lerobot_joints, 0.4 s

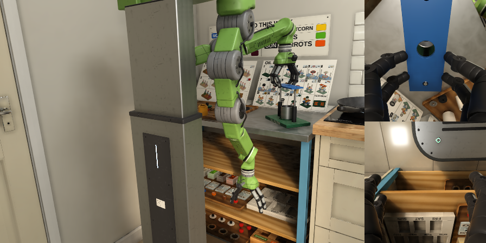R joints -8 -37 39 44 14 -53 -68, 211 -181 514, 0 0 -100, 0 100 0, 126, tips 18 -74 147, 18 74 147, -18 74 147, -18 -74 147. L joints -48 43 50 17 54 -139 61, 471 -240 1042, 0 -2 -100, -76 64 -2, 52, tips 19 34 146, 18 -34 146, -18 -33 146, -18 35 146. Torso joints 719. Base. Camera -904 -747 1247, 74 62 -25, 63 -77 -6
{"right_j1.pos": -7.6, "right_j2.pos": -37.5, "right_j3.pos": 39.2, "right_j4.pos": 43.9, "right_j5.pos": 14.0, "right_j6.pos": -53.2, "right_j7.pos": -68.3, "right_grip.pos": 100, "right_thumb_x.pos": 18.4, "right_thumb_y.pos": -73.9, "right_thumb_z.pos": 146.7, "right_index_x.pos": 18.4, "right_index_y.pos": 73.7, "right_index_z.pos": 146.7, "right_middle_x.pos": -18.4, "right_middle_y.pos": 73.7, "right_middle_z.pos": 146.7, "right_ring_x.pos": -18.4, "right_ring_y.pos": -73.7, "right_ring_z.pos": 146.7, "left_j1.pos": -48.0, "left_j2.pos": 43.0, "left_j3.pos": 49.6, "left_j4.pos": 17.0, "left_j5.pos": 53.9, "left_j6.pos": -139.1, "left_j7.pos": 61.3, "left_grip.pos": 41, "left_thumb_x.pos": 18.9, "left_thumb_y.pos": 34.1, "left_thumb_z.pos": 146.1, "left_index_x.pos": 18.4, "left_index_y.pos": -33.6, "left_index_z.pos": 145.9, "left_middle_x.pos": -18.4, "left_middle_y.pos": -33.0, "left_middle_z.pos": 146.1, "left_ring_x.pos": -18.4, "left_ring_y.pos": 34.8, "left_ring_z.pos": 145.9, "t1.pos": 719.0, "forward.pos": 0.0, "left.pos": 0.0, "turn_left.pos": 0.0}

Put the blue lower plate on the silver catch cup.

{"right_j1.pos": -7.6, "right_j2.pos": -37.5, "right_j3.pos": 39.2, "right_j4.pos": 43.9, "right_j5.pos": 14.0, "right_j6.pos": -53.2, "right_j7.pos": -68.3, "right_grip.pos": 100, "right_thumb_x.pos": 18.4, "right_thumb_y.pos": -73.8, "right_thumb_z.pos": 146.7, "right_index_x.pos": 18.4, "right_index_y.pos": 73.6, "right_index_z.pos": 146.7, "right_middle_x.pos": -18.4, "right_middle_y.pos": 73.6, "right_middle_z.pos": 146.7, "right_ring_x.pos": -18.4, "right_ring_y.pos": -73.6, "right_ring_z.pos": 146.7, "left_j1.pos": -48.0, "left_j2.pos": 40.5, "left_j3.pos": 46.7, "left_j4.pos": 20.1, "left_j5.pos": 50.9, "left_j6.pos": -134.9, "left_j7.pos": 58.3, "left_grip.pos": 29, "left_thumb_x.pos": 18.8, "left_thumb_y.pos": 12.0, "left_thumb_z.pos": 139.7, "left_index_x.pos": 18.4, "left_index_y.pos": -1.8, "left_index_z.pos": 135.7, "left_middle_x.pos": -18.4, "left_middle_y.pos": -2.8, "left_middle_z.pos": 137.8, "left_ring_x.pos": -18.4, "left_ring_y.pos": 4.1, "left_ring_z.pos": 137.2, "t1.pos": 719.0, "forward.pos": 0.1, "left.pos": 0.0, "turn_left.pos": 0.0}
